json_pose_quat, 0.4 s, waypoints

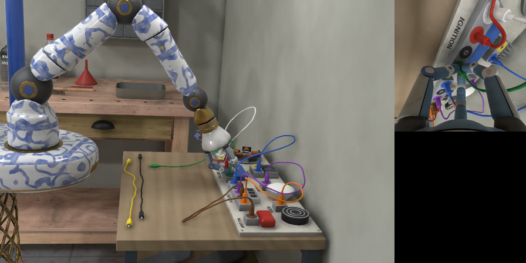R 620 150 49, 47 13 -87, 85 20 49, 6, tips 0 -9 142, 9 7 144, -9 8 144. Base. Camera 665 -1264 562, -10 96 -27, 99 13 6
{"arm": {"position": [0.620, 0.150, 0.049], "rotation": [0.148, 0.600, 0.759, 0.203], "gripper": 0.006, "thumb": [0.000, -0.009, 0.142], "index": [0.009, 0.007, 0.144], "middle": [-0.009, 0.008, 0.144]}, "base": [0.000, 0.000, 0.000]}

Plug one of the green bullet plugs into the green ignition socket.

{"arm": {"position": [0.621, 0.149, 0.036], "gripper": 0.025, "thumb": [0.000, 0.011, 0.128], "index": [-0.022, -0.013, 0.115], "middle": [0.022, -0.013, 0.116]}}
